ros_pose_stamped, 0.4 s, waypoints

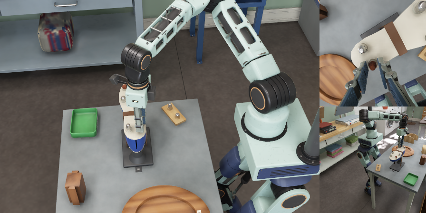R 433 -43 220, 1 0 -100, -27 -96 0, 25. Base. Camera 447 863 1267, -6 -68 -73, -99 10 -2
pose: {position: {x: 0.4333, y: -0.0435, z: 0.2201}, orientation: {x: -0.990, y: 0.138, z: -0.003, w: 0.001}}
gripper: {position: 0.0249}
base: {forward: 0.0000, left: 0.0000, turn_left: 0.000}

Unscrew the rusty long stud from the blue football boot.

pose: {position: {x: 0.4328, y: -0.0430, z: 0.2207}, orientation: {x: -0.922, y: 0.387, z: -0.002, w: 0.000}}
base: {forward: -0.0001, left: 0.0000, turn_left: 0.000}
